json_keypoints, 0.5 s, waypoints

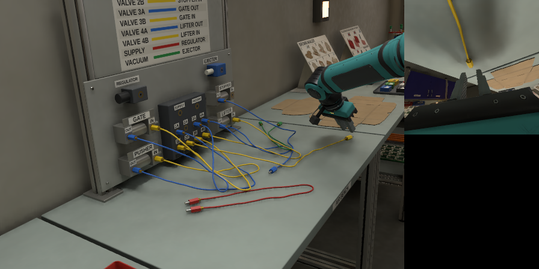R 781 -185 47, 13 -60 -79, 98 22 0, 23. Camera -236 702 472, 90 -31 -31, -35 -93 -7
{"arm": {"points": [764.4, -112.8, 141.1, 759.7, -189.8, 46.7, 801.4, -180.5, 46.8]}}

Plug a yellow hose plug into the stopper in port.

{"arm": {"points": [764.4, -112.5, 111.6, 759.8, -189.0, 16.9, 801.5, -179.8, 17.0]}}
